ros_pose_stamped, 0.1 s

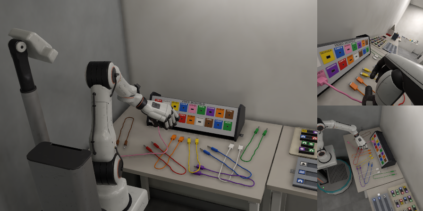R 604 -31 105, 25 -8 -97, 19 -97 12, 13, tips 24 42 155, 24 92 157, 9 62 105, -14 57 94, -30 55 85. Base. Camera -918 -698 1178, 79 36 -50, 38 -92 -7
pose: {position: {x: 0.6040, y: -0.0310, z: 0.1047}, orientation: {x: 0.986, y: 0.101, z: 0.120, w: 0.051}}
gripper: {position: 0.0130}
thumb: {thumb_x: 0.0241, thumb_y: 0.0425, thumb_z: 0.1550}
index: {index_x: 0.0243, index_y: 0.0918, index_z: 0.1571}
middle: {middle_x: 0.0093, middle_y: 0.0618, middle_z: 0.1054}
ring: {ring_x: -0.0141, ring_y: 0.0568, ring_z: 0.0937}
little: {little_x: -0.0301, little_y: 0.0554, little_z: 0.0846}
base: {forward: 0.0000, left: 0.0000, turn_left: 0.000}

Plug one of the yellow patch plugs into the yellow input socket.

pose: {position: {x: 0.5971, y: -0.0914, z: 0.0789}, orientation: {x: 0.972, y: 0.147, z: 0.180, w: 0.029}}
thumb: {thumb_x: 0.0237, thumb_y: 0.0420, thumb_z: 0.1551}
index: {index_x: 0.0240, index_y: 0.0915, index_z: 0.1569}
middle: {middle_x: 0.0093, middle_y: 0.0619, middle_z: 0.1057}
ring: {ring_x: -0.0142, ring_y: 0.0573, ring_z: 0.0928}
little: {little_x: -0.0296, little_y: 0.0554, little_z: 0.0848}
